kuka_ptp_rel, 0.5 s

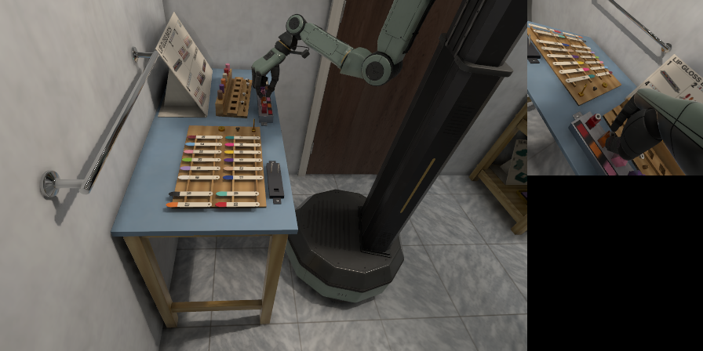R joints 32 -1 103 34 -85 -64, 484 -110 848, 0 0 -100, 83 56 0, 4, tips 19 40 149, 21 74 150, 8 53 88, -14 48 77. Torso joints 740. Base. Camera 328 937 1415, 9 -71 -69, -98 -18 6

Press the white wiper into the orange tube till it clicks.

PTP_REL {A1 0.37, A2 0.16, A3 1.84, A4 0.04, A5 -1.86, A6 0.80}
GRIP(7.6)
SET_thumb({thumb_x -0.1, thumb_y -1.7, thumb_z 0.0})
SET_index({index_x -0.9, index_y 0.8, index_z -0.1})
SET_middle({middle_x 0.1, middle_y 0.1, middle_z 2.3})
SET_ring({ring_x 0.0, ring_y 0.0, ring_z 2.1})
